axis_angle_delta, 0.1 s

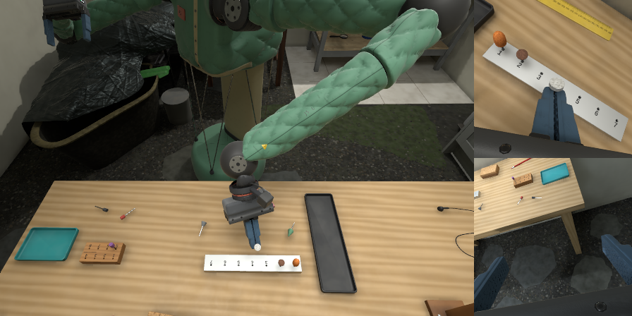R 584 -24 1128, 47 57 -67, 71 -70 -10, 110. L 559 754 871, 31 56 -77, 90 -42 6, 2. Camera 740 901 1473, -43 -47 -77, -72 69 -2

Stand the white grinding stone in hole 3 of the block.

right position: 0.0 0.0 0.0; rotation: 0.72 -0.69 -0.08 0.1
left position: 0.0 2.5 -0.6; rotation: 0.94 -0.33 -0.09 17.7; gripper: 0.0
